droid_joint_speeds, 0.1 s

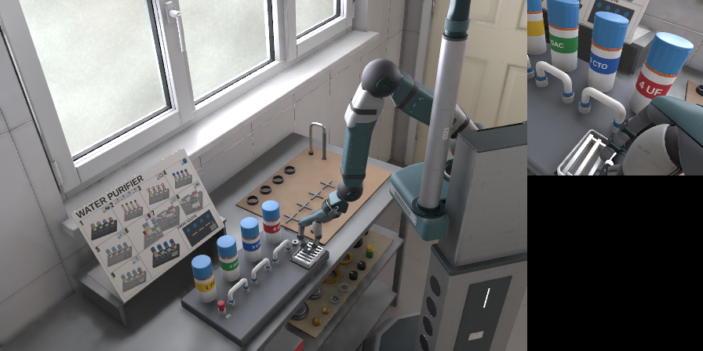R joints -80 45 130 -32 44, 106 462 68, -39 21 -90, 69 71 -13, 6, tips 15 33 125, 21 53 125, 4 55 124. Torso joints 695. Base. Camera -1022 770 1166, 81 -13 -57, -20 -98 -6

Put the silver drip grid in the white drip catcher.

[0.02, -0.08, 0.03, 0.05, -0.01, 0.82, 0.000, -0.017, -0.005, 0.001, 0.042, 0.000, 0.000, 0.028, -0.001, 0.000, 0.000, 0.000, 0.00]
